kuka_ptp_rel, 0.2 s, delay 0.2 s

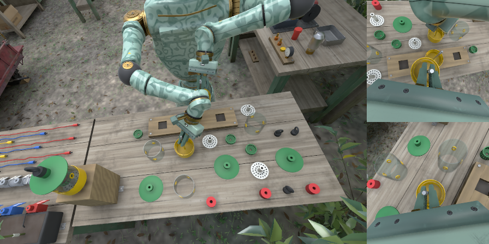R joints 98 7 -100 73 100 -119 -23, 613 -95 922, 37 -44 -82, -77 -64 0, 7. L joints 127 21 -106 133 91 -82 -59, 419 14 1020, 53 -22 -82, -37 -93 1, 7. Torso joints 279. Base. Camera 905 -29 1581, -51 -7 -86, 8 99 -12

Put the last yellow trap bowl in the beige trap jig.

R: PTP_REL {A1 2.65, A2 4.77, A3 3.22, A4 7.20, A5 1.61, A6 0.45, A7 -3.54}
R: GRIP(0.0)
L: PTP_REL {A1 0.01, A2 -0.10, A3 0.01, A4 -0.06, A5 0.04, A6 -0.02, A7 0.03}
L: GRIP(0.0)
